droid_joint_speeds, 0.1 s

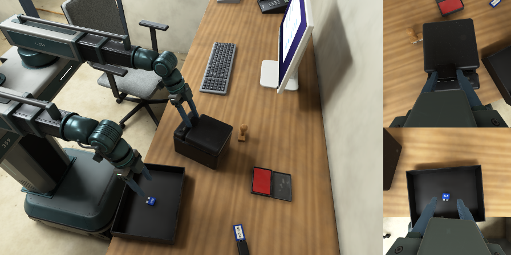R joints 5 38 58 0 -73 0, 614 -217 136, 29 -2 -96, -8 -100 0, 46. L joints -7 63 96 4 -66 -10, 700 75 148, 40 -11 -91, -28 -96 0, 44. Torso joints 635. Camera 842 -530 864, -15 61 -78, 97 23 -1

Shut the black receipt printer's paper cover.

[0.00, 0.000, 0.000, 0.00, 0.00, 0.00, 0.42, 0.00, 0.000, 0.000, 0.00, 0.00, 0.00, 0.51, 0.000]
